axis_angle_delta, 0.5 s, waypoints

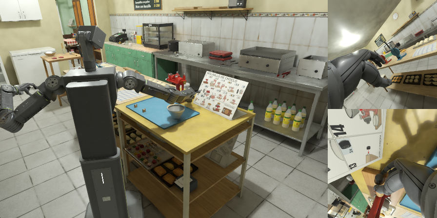R 513 -706 63, 99 -17 0, 1 1 -100, 20, tips 14 18 104, 15 63 106, 6 37 57, -8 35 50, -18 33 45. L 379 472 255, 56 -35 -75, -73 21 -65, 45, tips 12 -10 105, 20 -68 105, 5 -68 105, -9 -34 56, -18 -32 50. Base. Camera -1203 -231 765, 90 -13 -42, -16 -99 -3

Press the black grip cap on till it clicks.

right position: -1.7 -0.9 0.1; gripper: 2.0; thumb: -0.1 -0.1 0.0; index: -0.2 -0.1 -0.1; middle: -0.1 0.0 0.5; ring: 0.0 -0.1 0.4; little: 0.0 0.0 0.2
left position: 0.0 0.0 0.0; rotation: -0.51 -0.86 0.00 0.1; gripper: 4.5; thumb: 0.0 0.0 0.0; index: 0.0 0.0 0.0; ring: 0.0 0.0 -0.1; little: 0.0 0.0 0.0
base: 0.0 0.0 0.0
